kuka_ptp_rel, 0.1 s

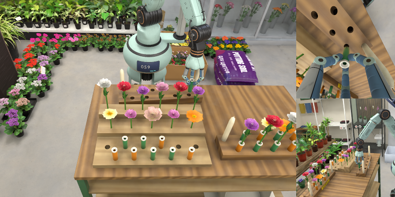R joints -28 20 115 -8 35 -77, 402 207 129, 10 2 -100, -36 93 -2, 14, tips 0 -16 146, 13 7 146, -13 7 146. Torso joints 305. Base. Camera 1262 -60 820, -73 4 -69, 3 100 3

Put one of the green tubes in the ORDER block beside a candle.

PTP_REL {A1 -0.06, A2 0.51, A3 0.07, A4 -0.36, A5 -0.41, A6 0.39}
GRIP(0.3)
